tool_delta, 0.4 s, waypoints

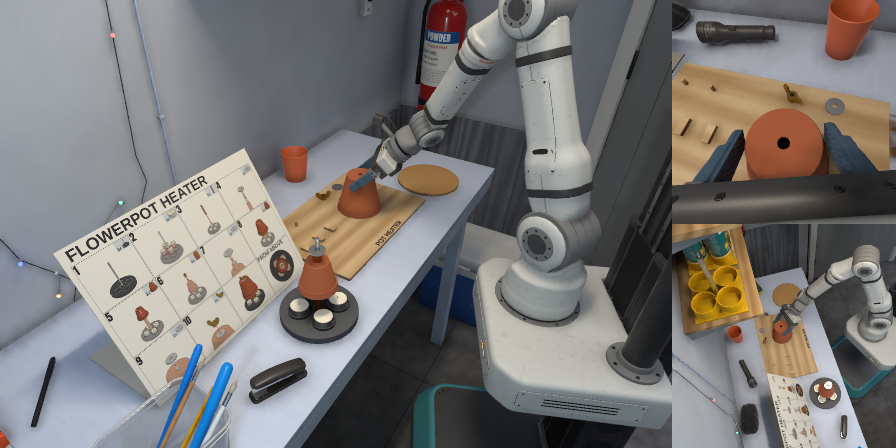R 57 603 1072, -70 69 18, 24 -1 97, 81. Camera 1500, 0 57 82, 100 0 0

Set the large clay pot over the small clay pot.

R509497491500500500489
